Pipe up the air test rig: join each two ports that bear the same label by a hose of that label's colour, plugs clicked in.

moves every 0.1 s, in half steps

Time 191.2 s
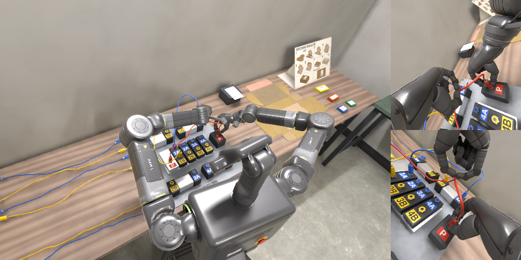C549 R556740453484598491423493563009t515533624i523557625m506557625r490543556l478542551e648671407 L534719451505598518476519405000t519462608i522448609m507455563r490458556l478458551e463655375

R501520496 Lt495528512i495469512m499500508r500503506l501503506
R501520496 Li495471508r500501507l501502507
R504524495 Lt497518503i497480503m500500505
R504528495 Lt498508501i498492501r500499503
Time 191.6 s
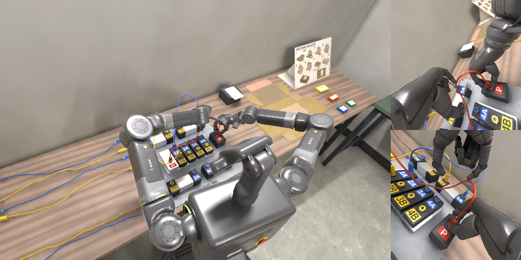C549 R556742453484598492423493563008t516534624i524557625m504556624r490543556l478542551e648672408 L534718451505598518476519405038t514489620i516416620m506456572r490460564l479461559e463655375

R501526496
R502520494t502522492i498490497m501490496e494498504
hold
hold
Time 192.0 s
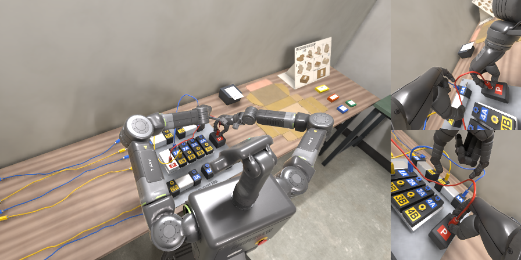C549 R556743453483598492423492563008t517534624i524558625m505556625r490543556l478542551e648671408 L534718451505598519476519405044t513493620i515412621m506456574r490459566l479461559e463655375

Lt502501500
hold
hold
L497498501t501500500
hold
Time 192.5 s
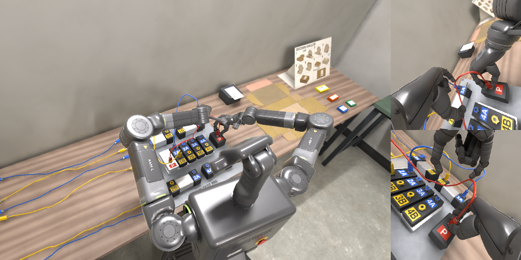C549 R556743454483598492423492563008t517534624i524558625m506557625r490543556l478542551e648671408 L534718451505598519476519405044t515494620i515412621m506456574r490459566l479461559e463655375

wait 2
R500512494
R498506495
R497500497
R497496497
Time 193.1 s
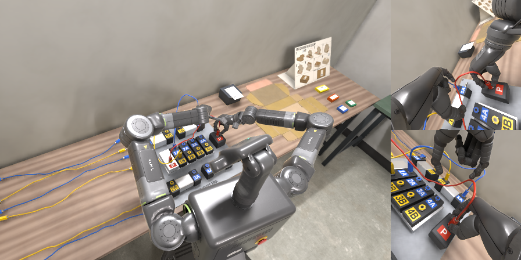C549 R556742454484598491423493563008t517534624i524558626m506557625r490543556l478542551e648671408 L534719452505598518476519405044t515494620i515412621m506456574r490459566l479461559e463655375

R497494497
hold
Rt500515495i498493497m500492496
Rt500517494
Rt500514496i499494498m500493497 L499494497
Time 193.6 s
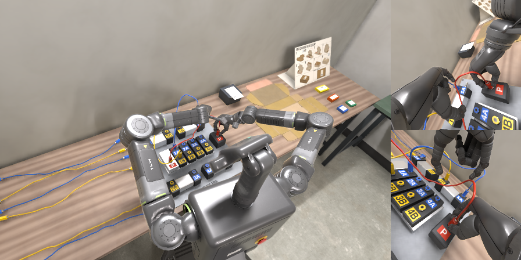C549 R556742454484598491423494563009t516534624i523558625m506557625r490543556l478542551e648671408 L534719452505598518476519405044t515494620i515412621m506456574r490459566l479461559e463655375

Rt500505499i500498500m500498499 L498474495e504480495
R499498497t501500500i501500500m500501500 L498448495
Rt500499500i500501500 L498418495
Rt500499500i500502500m500502500 L494398494
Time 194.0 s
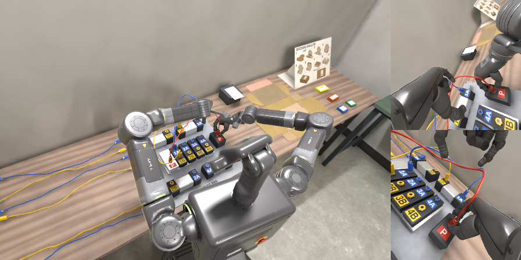C549 R556742454484598491423493563012t517532625i524560626m506558626r490543556l478542551e648671408 L534706451505598519476519405044t515494620i515413621m506456574r490459566l479461559e463649373

Rt500498500i499503500m500502500 L484388486e491446471
R501496498t500495500i500506500m500508500r500499501l500499501 L474392478e483446464
R505480504t499492500i500508500m500510500r500500503l501497503 L458400468498498499500
R513462511t499495500m500507500r500499504l501498505 L441412463498494499500
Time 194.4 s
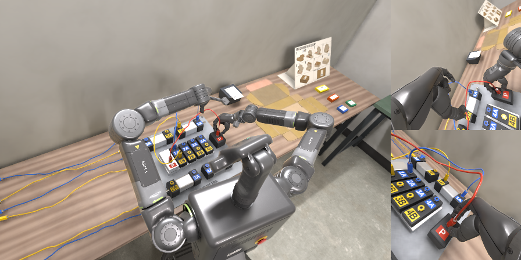C549 R557740454484598491423493563026t516526625i524567626m506567626r490542558l478540553e648671407 L527684446505598518477519404044t515494620i515413621m506456574r490459566l479461559e459638365

R521444514r500497504l501499503 L421440458496488501500
R528434510r500498505l500501504 L406464455494482500500e442480446
R537424490r500499505l500500503 L397484454492478499500e441486444
R545416467t499501500 L396492453492476499500e440492441
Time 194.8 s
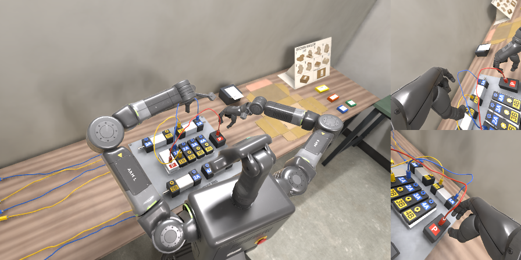C549 R564726455484598491423493563029t516525625i524569626m506568626r490540564l478540557e653669403 L508678437503599514490515402044t515494620i515413621m506456574r490459566l479461559e447634353

R549412456r500500502l500500502 L397498454492478499500e444500442
R547408457 L396500453492478499500e446504441
R536402468r500500501l501500501 L393500454492476499500e449508440
R526398481 L396498458494476500500e453510441
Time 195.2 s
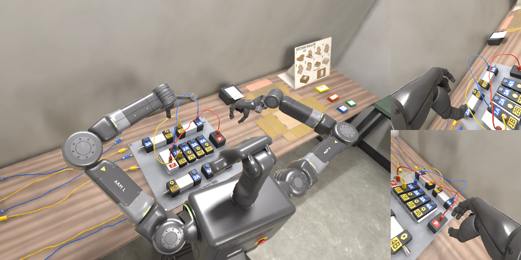C549 R573706447484598491423493563028t515526625i524569626m506568626r490540566l479540559e662668393 L486678427502599510507510401044t515494620i515413621m506456574r490459566l479461559e435634340

R515394493 L396500458492478499500e457512441
R505390498l500499501 L394500457492478499500e460514439
R482396498496496499500 L395508455492478499500e462520440
R453408494496490499500 L395516455494478500500e463524441
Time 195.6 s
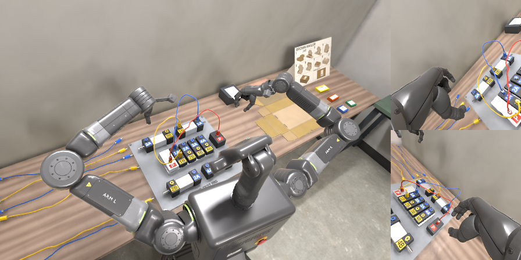C549 R572684447484598489421494562028t515526625i524569626m506568626r490540566l479539560e660663394 L465679417502600505523504403044t515494620i515413621m506456574r490459566l479461559e426638327

R424438488496486499500 L401530457494480500500
R403464485494484500500e439452547 L402540460494482500500
R391486483494484500500e432456548 L409556462494484500500
R390496483494484500500e429464547 L417566465496486501500
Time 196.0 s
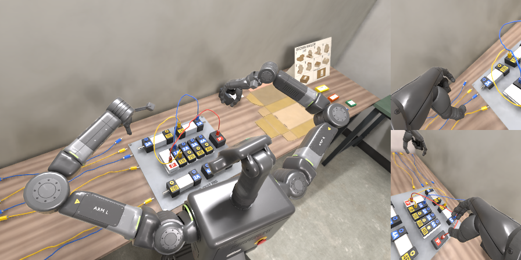C549 R552678444487598484415497552028t515526625i524569626m506568626r490540566l478539560e648653403 L445689409502600501535500406044t515494620i515413621m506456574r490459566l479461559e419646315

R390498483493482502500e425472546 L425574467496490501500
R391500483495482502500e418480546 L428580469497492501500
R394498482495484502500e417478539 L432582470497490501500
R394500482493484502500 L434582471498490499500
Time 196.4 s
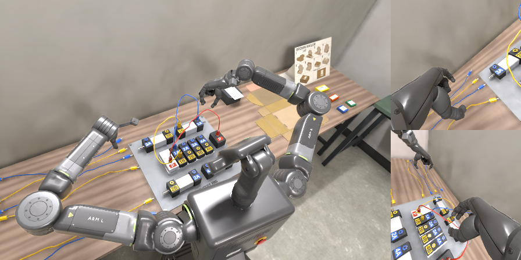C549 R529678440489597478409499541028t515526625i524569626m506568626r490540566l478539560e630647412 L430706402502600499542498409044t515494620i515413621m506456574r490459566l479461559e414656306

R394498482495482502500 L433582468498492499500
R394500482496482501500 L433582468497492501500
R400498482496484501500e404494522 L432582470497490501500
R410498484495486502500e413496514 L434580471498490499500
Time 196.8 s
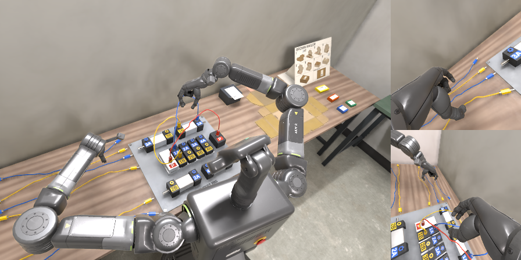C549 R507678436492596472404500529028t515526625i524569626m506568626r490540566l478539560e609646418 L415724396503600497548496412044t515494620i515413621m506456574r490459566l479461559e412665298

R432498487497490503500 L438578470498492499500
R456498491497494501500 L443570474497492501500
R482498496 L459554479497494501500
L473534486
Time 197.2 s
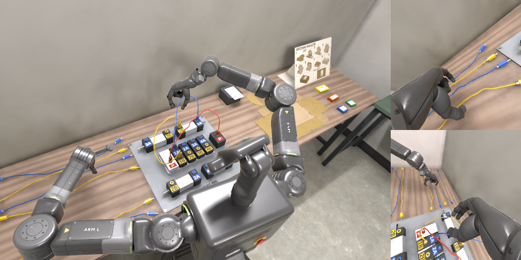C549 R498678434493595470403500525028t515526625i524569626m506568626r490540566l478539560e599646419 L404738390503600495552494415044t515494620i515413621m506456574r490459566l479461559e412670295

R504498499 L487514494500498500500
L497502497
hold
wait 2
L504496499
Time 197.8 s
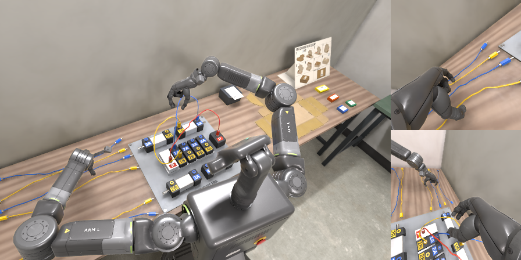C549 R498678434492595470403500526028t515526625i524569626m506568626r490540566l478539560e599646419 L403740390504600496552494415044t515494620i515413621m506456574r490459566l479461559e412671294

R507498498 L506496500
L506496500
R506498500
L504496499
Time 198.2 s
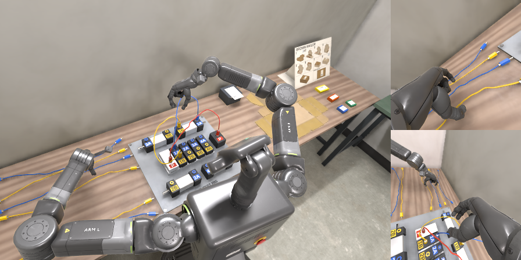C549 R499678434492595471403500526028t515526625i524569626m506568626r490540566l478539560e599646419 L403740390503600495552494415044t515494620i515413621m506456574r490459566l479461559e412671294

hold
Rt500499500m500501500 Lt500499498i500502497
Rt500494500i500506500m500506500 L503502499t500494492i500507489
Rt500491500i500508500m500508500 L503510499t501488486i501511487
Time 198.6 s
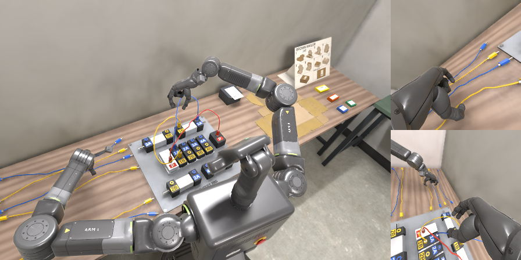C549 R499678434492595470403500526035t515522625i524572626m506572626r490540566l478539560e599646419 L404740390504600496552494415036t515489615i515419614m506456574r490459566l479461559e412671294

L501522498t501489489i502511491
L501532498499502502500t501491494i502510497
L503542499t501492498i501510499
L503548499t501491500i500505500e499520508
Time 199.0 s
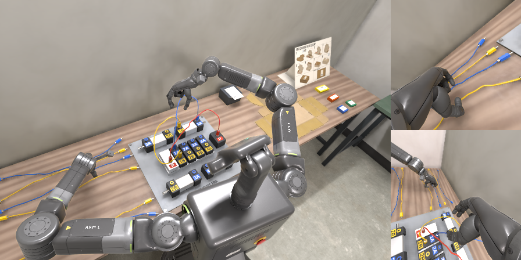C549 R499678434492595471403500526045t515517625i524577626m506576626r490540566l478539560e599646419 L404748390503600495552494414017t517476606i517432608m506456574r490459566l479461559e412672296

L503550499502502501500t501494500i500502500
L501550498t499503499i500502499m500500499
L501544498t500505500i500501500m500501500
L503540497t500499500i500502500
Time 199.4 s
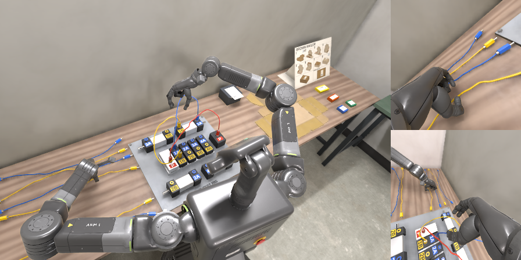C549 R499678434492595471403500526045t515517625i524577626m506576626r490540566l478539560e599646419 L403759390503600496551495414016t517476606i517434607m507457574r490459566l479461559e412676299

L504534499t501497500m500500501
L503528499t500496500
L503520499t500499499i500502499
L503514499t501500500i500501500
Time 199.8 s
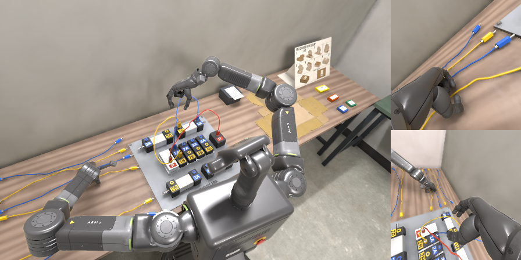C549 R499678434492595470403500526045t515517625i524577626m506576626r490540566l478539560e599646419 L404765390503600496551495414011t517472606i518436607m507456574r490459566l479461559e411678301

L502510501t500500499i500501500
L500508500t500496499i500504499m500500498r500500499l500500499
L501504498t500499500i500500501m499500500r500500501l500500501
Lt500499501i500499501l500500501
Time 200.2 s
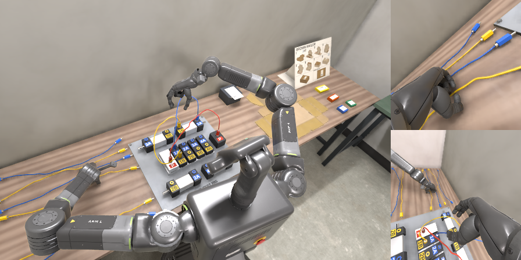C549 R499678434492595470403500526045t515517625i524577626m506576626r490540566l478539560e599646419 L403767390503600496551495414008t517471606i518437607m506457574r490459566l479461559e411679302

Li499497501m500500501
L503500499
Lt500499500i500500501
Lt500495500i500504501
hold
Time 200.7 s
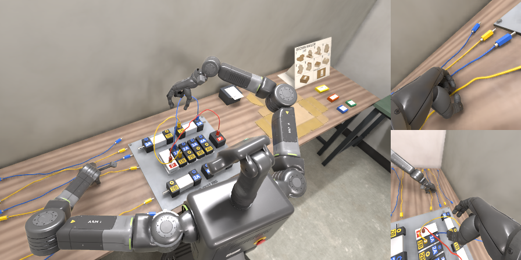C549 R499678434492595470403500526045t515517625i524577626m506576626r490540566l478539560e599646419 L403767390502600496551495414007t517469606i518438607m506457574r490459566l479461560e411679302

Lt500496500i500504501
Lt500498500i500505500
Lt500498500
Lt500498500i501505500
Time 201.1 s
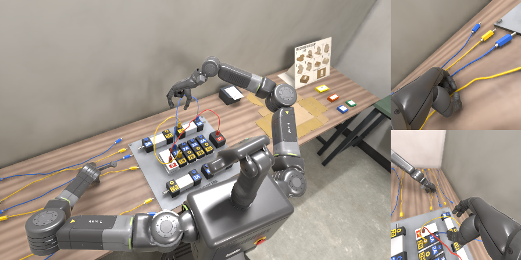C549 R499678434492595470403500526045t515517625i524577626m506576626r490540566l478539560e599646419 L403767390503600496551495414000t517465607i518443607m506457574r490459566l479461560e411679302

Lt500498500i500504501
Lt500497500i500504501
Lt500497500i500504500
Lt500496499i501505499
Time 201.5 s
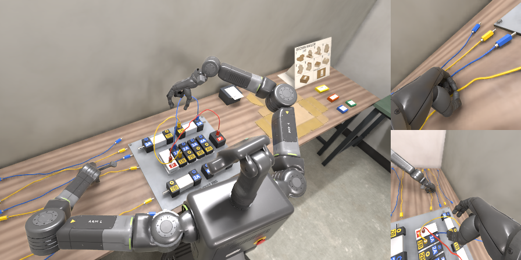C549 R499678434492595470403500526045t515517625i524577626m506576626r490540566l478539560e599646419 L403766390503600496551495414000t518462607i519447608m506457574r490459566l479461560e411679302

Lt500495500
L503500497t500498499i500502499
L503482497t500496498i500504498m500500499r500500499l500500499
L503456497t501493496i501507496m500500497r500500497l500500497
L503420499t501491494i502509494l501500497
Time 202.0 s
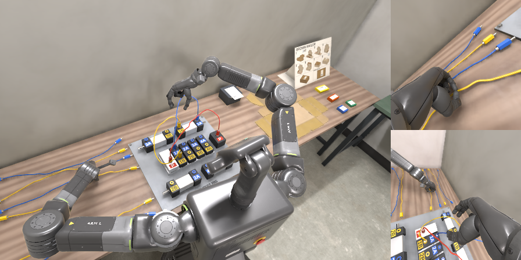C549 R499678434492595470403500526045t515517625i524577626m506576626r490540566l478539560e599646419 L403761390503600496551495414000t517462607i519447609m506456572r490459564l479461558e411678300

L504396499500502500500m500500497r500500497e501474466
L507384498502504501500m500500497r500500497l501499497e502476469
L509380499502506501500m500500497e501478466
L515384499504510499500m500500497r500500497l500500498e504486470
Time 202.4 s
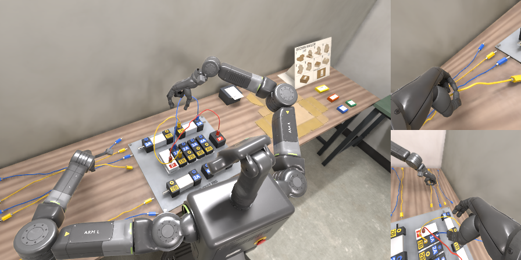C549 R499678434492595470403500526045t515517625i524577626m506576626r490540566l478539560e599646419 L404737390502600497548497412000t518462607i519447608m507456569r491459561l479460555e412673293

L520382498508514496500m500500497r499500497l500500498
L527386497511520498500m500500497l500500498
L535388495514524496500m500500497r500499497l500499498
L540392495517528495500m500500497
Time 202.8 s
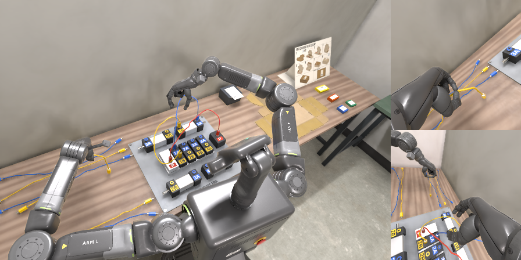C549 R499678434492595470403500526045t515517625i524577626m506576626r490540566l478539560e599646419 L410713390505600506534504406000t518462607i519447608m507456565r490459558l479460552e413672286

L544394496518532496500m500499498r500499498l500499499
L544402496518534496500r499499499l500499499
L544404496518534496500m500499499
L542408495519532494500r500499499l500499499
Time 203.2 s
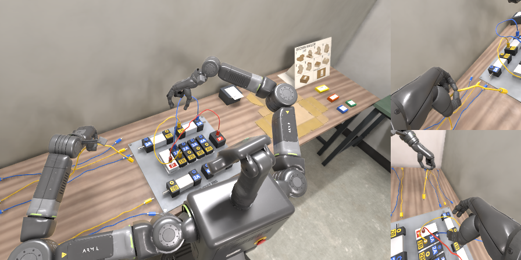C549 R499678434492595470403500526045t515517625i524577626m506576626r490540566l478539560e599646419 L419693390510598518511517402000t518462607i519447608m507455563r490458556l478459551e414672283

L539414497517530495500r500499499
L537420498515526494500
L537424498514524496500
L535430497514522496500
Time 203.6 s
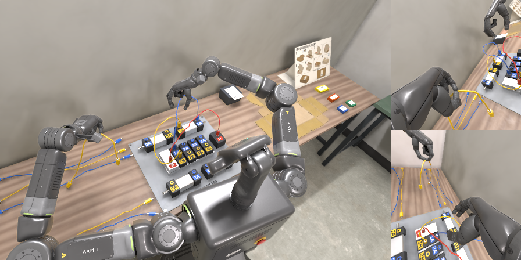C549 R499678434492595470403500526045t515517625i524577626m506576626r490540566l478539560e599646419 L427677390517595526493527404000t518462607i519447608m507455563r490457556l478458551e414670283

L530436498511520498500e502484507
L528442497510516497500e501480509
L527446497510514497500
L528444497510516497500
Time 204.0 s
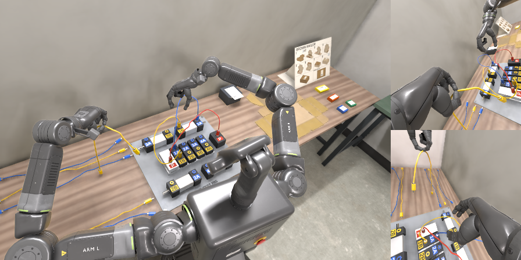C549 R499678434492595470403500526045t515517625i524577626m506576626r490540566l478539560e599646419 L432665390522593531482535408000t518462607i519447608m507455563r490457556l478458551e414667285

L530436498510518497500
L537422498511520498500
L545406499513522498500
L550396496514524496500
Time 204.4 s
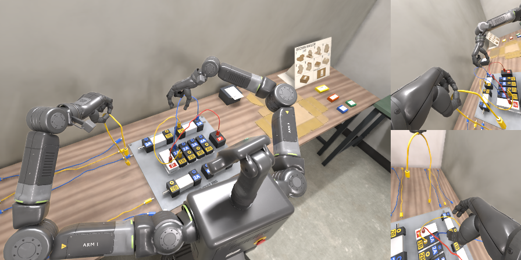C549 R499678434492595471403500526045t515517625i524577626m506576626r490540566l478539560e599646419 L440648390528589535469543415000t518462607i519447608m507455563r490457556l478458551e414662290

L550394496514526496500e507456536
L550394496516526497500e509456535
L550396496516526497500e512454540
L549398498515526494500e514454545
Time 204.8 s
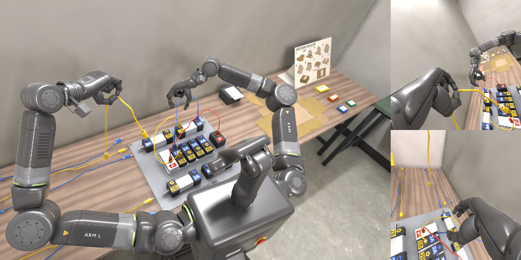C549 R499678434492595471403500526045t515517625i524577626m506576626r490540566l478539560e599646419 L451626390537585538455552428000t518462607i519447608m507455563r490457556l478458551e415652299

R501498498 L547398497514524496500
R488500492500502500500 L546404497514522496500
R470502483500508500500 L543410498514522496500
R452502475500512500500 L539420499511520498500e522470552
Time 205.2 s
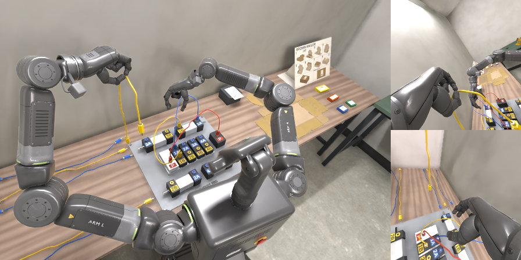C549 R494679432492595471404500529045t515517625i524577626m506576626r490540566l478539560e597645419 L460606390546580539445560442000t518462607i519447608m507455563r490457556l478458551e419643309

R441504469500516500500 L535428497510518497500e522474558
R435504467500518500500 L532436499508514496500e523478550
R435504467502518501500 L528444499507512498500e524478542
R435504467501516503500 L524454498507510498500e521480537
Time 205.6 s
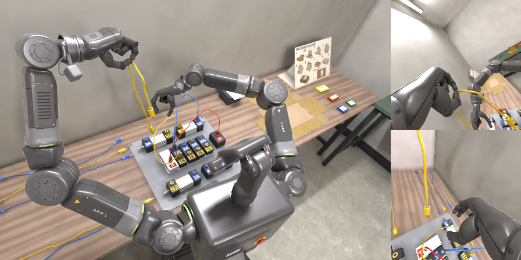C549 R480680425488595472409501541045t515517625i524577626m506576626r490540566l478539560e587641416 L465593390551577539441564451000t518462607i519447608m507455563r490457556l478458551e424637320

R437502468501516503500 L522462497507510498500e518484527
R450504474500514500500 L518470498504508499500e517488525
R461500478500512500500 L513474498504506499500e514488522
R479500486 L511484500e508494513
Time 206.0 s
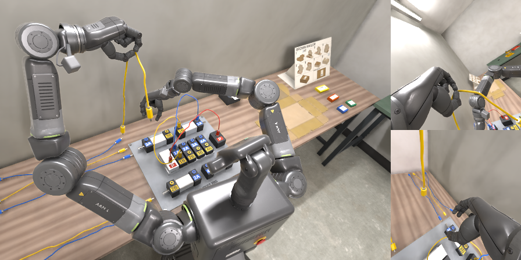C549 R469681420486595473413501549045t515517625i524577626m506576626r490540566l478539560e577637412 L468588390554575538439566456000t518462607i519447608m507455563r490457556l478458551e428634325

hold
hold
R504498499
hold
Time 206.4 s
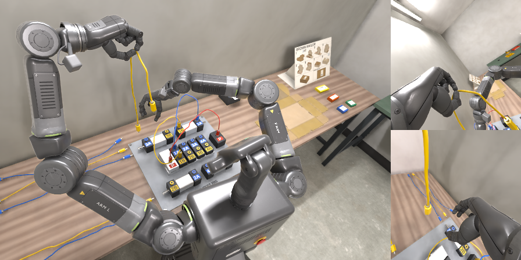C549 R469681420485595473413500549045t515517625i524577626m506576626r490540566l478539560e576637412 L469587390554575539439566456000t518462607i519447608m507455563r490457556l478458551e428634326

R503498499
hold
L503500497
hold
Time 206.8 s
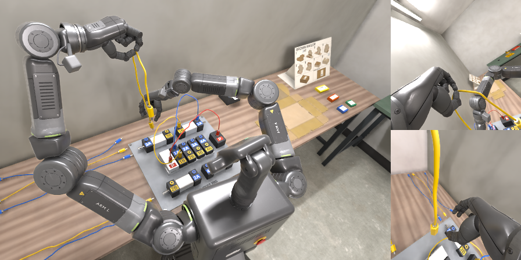C549 R469681420485595473413500549045t515517625i524577626m506576626r490540566l478539560e576637412 L468588390554575539439566456000t518462607i519447608m507455563r490457556l478458551e428634326

L503498497
hold
hold
hold
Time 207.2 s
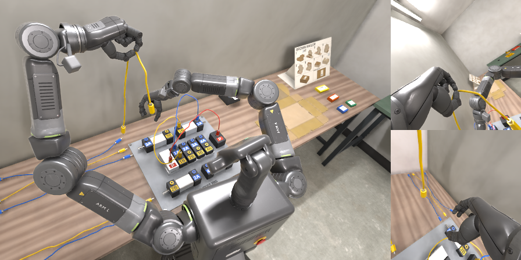C549 R469681420485595473413500549045t515517625i524577626m506576626r490540566l478539560e576637412 L468588390554575539439566456000t518462607i519447608m507455563r490457556l478458551e428634326

hold
hold
hold
hold
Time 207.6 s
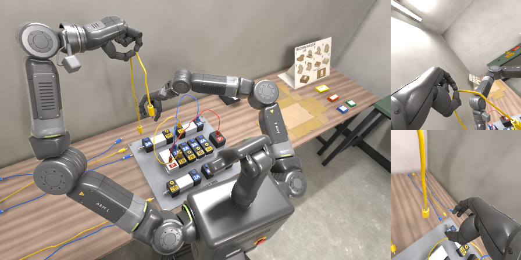C549 R469681420485595473413500549045t515517625i524577626m506576626r490540566l478539560e576637412 L468588390554575539439566456000t518462607i519447608m507455563r490457556l478458551e428634325

hold
hold
hold
hold
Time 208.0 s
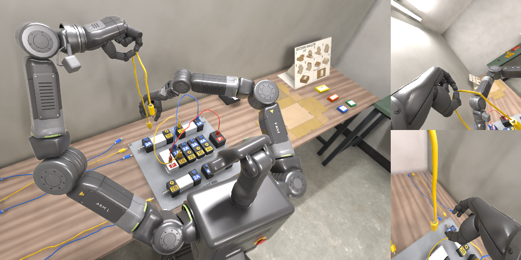C549 R469681420485595473413500549045t515517625i524577626m506576626r490540566l478539560e576637412 L468588390554575539439566456000t518462607i519447608m507455563r490457556l478458551e428634326

hold
hold
hold
hold
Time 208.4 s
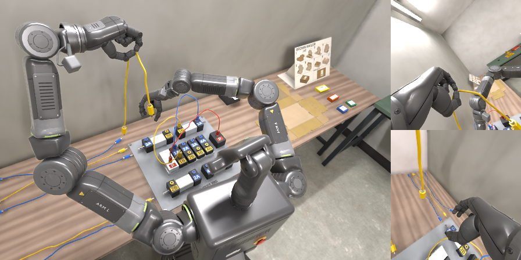C549 R469681420485595473413500549045t515517625i524577626m506576626r490540566l478539560e576637412 L468588390554575539439566456000t518462607i519447608m507455563r490457556l478458551e428634326

hold
hold
hold
hold
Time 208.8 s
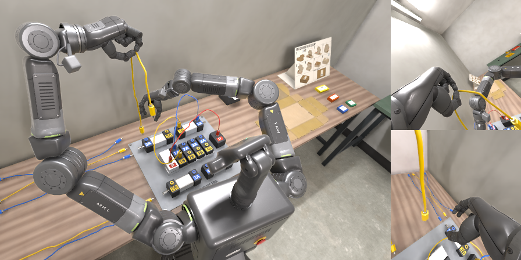C549 R469681420485595473413500549045t515517625i524577626m506576626r490540566l478539560e576637412 L468588390554575539439566456000t518462607i519447608m507455563r490457556l478458551e428634326

hold
hold
hold
hold
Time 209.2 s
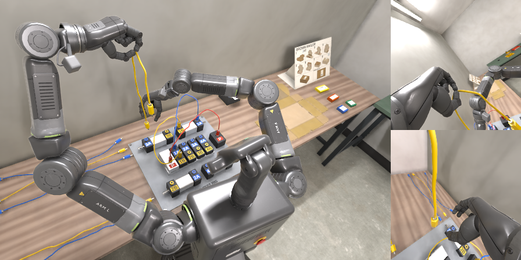C549 R469681420485595473413500549045t515517625i524577626m506576626r490540566l478539560e576637412 L468588390554575539439566456000t518462607i519447608m507455563r490457556l478458551e428634326

hold
hold
hold
hold
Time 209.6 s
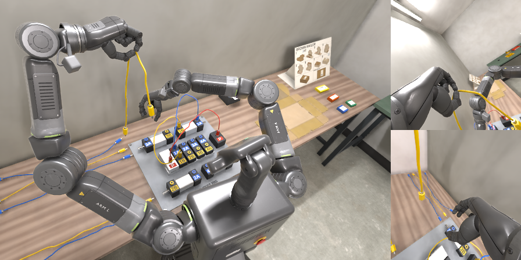C549 R469681420485595473413500549045t515517625i524577626m506576626r490540566l478539560e576637412 L468588390554575539439566456000t518462607i519447608m507455563r490457556l478458551e428634326

hold
hold
hold
hold
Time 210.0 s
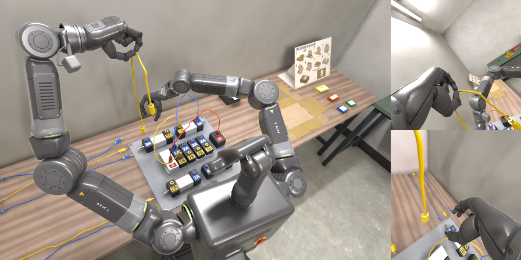C549 R469681420485595473413500549045t515517625i524577626m506576626r490540566l478539560e576637412 L468588390554575539439566456000t518462607i519447608m507455563r490457556l478458551e428634326

hold
hold
hold
hold
